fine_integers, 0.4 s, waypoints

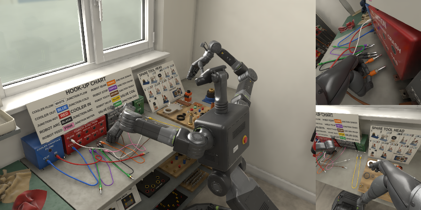R 396 -281 331, -27 55 -79, 94 -3 -34, 96, tips 15 -12 123, 21 106 124, 4 106 125, -13 107 122, -28 104 102. L 629 242 0, 22 4 -97, 19 -98 0, 0, tips 17 -36 107, 19 -54 109, 7 -44 74, -10 -40 66, -22 -39 60. Base. Camera -436 1108 974, 56 -68 -47, -77 -64 2
39582,-28135,33129,-18768,-16410,-2220,9600,1497,-1204,12306,2110,10564,12424,396,10632,12533,-1254,10668,12163,-2815,10436,10223,62939,24237,-22,-30902,-2896,-3526,0,1749,-3559,10697,1868,-5400,10878,662,-4372,7450,-985,-4029,6592,-2153,-3910,5960,0,0,0

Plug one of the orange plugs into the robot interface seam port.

39580,-28132,33129,-18775,-16413,-2210,9600,1492,-1200,12307,2112,10562,12425,393,10631,12533,-1256,10666,12164,-2816,10434,10224,62850,24226,949,-30901,-2896,-3518,0,2162,-5975,8885,2423,-3210,8947,662,-4376,7068,-984,-4029,6212,-2042,-3913,5626,-2,-1,2
